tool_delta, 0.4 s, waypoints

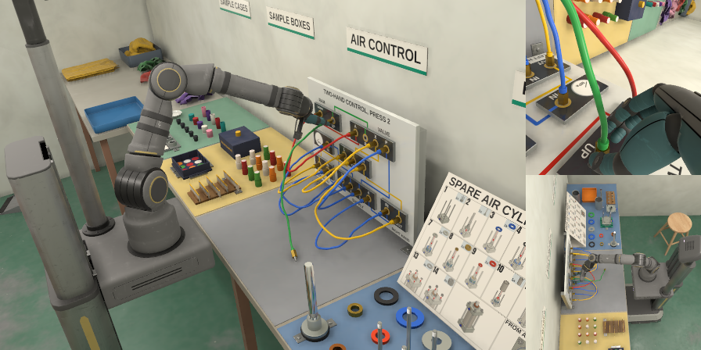R 105 603 1394, 78 55 29, -45 18 88, 22, tips 13 22 104, 18 57 105, 4 56 105. Base. Camera 881, -6 48 88, 99 12 0

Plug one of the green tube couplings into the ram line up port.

R507500495508452484501t500499500i500500500m500500500 B500500500
